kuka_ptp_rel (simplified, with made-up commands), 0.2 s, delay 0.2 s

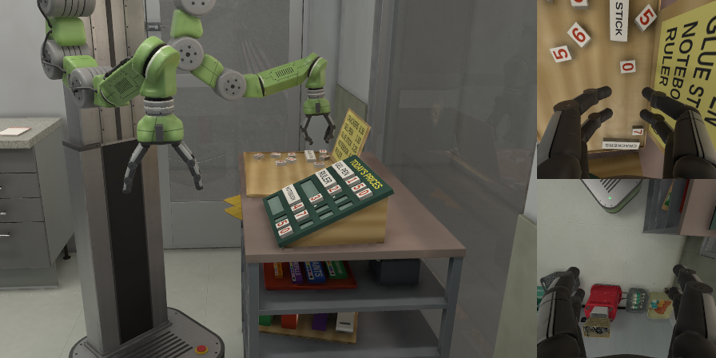R joints 4 -16 75 53 120 148 63, 494 -229 210, 0 0 -100, 61 80 0, 126, tips 18 -74 147, 18 74 147, -18 74 147, -18 -74 147. L joints 65 -12 54 63 138 124 -62, 274 583 122, 7 6 -100, 70 71 9, 42, tips 18 29 147, 18 -29 146, -18 -29 147, -18 29 147. Torso joints 847. Base. Camera 1356 -819 565, -65 69 -32, 73 69 1

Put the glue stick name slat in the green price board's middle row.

L: PTP_REL {A1 5.07, A2 6.94, A3 -4.52, A4 -6.12, A5 1.85, A6 -3.47, A7 -3.62}
L: GRIP(42.1)
